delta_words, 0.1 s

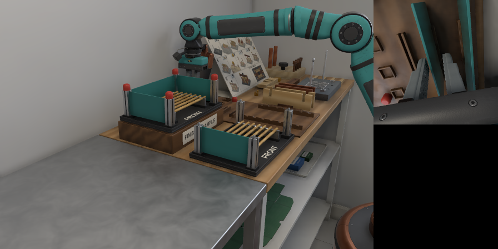R 22 367 1371, 0 100 0, -84 0 55, 22. Base. Camera 439, 0 36 93, 100 1 0

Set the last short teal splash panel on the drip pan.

R right 1 close 22
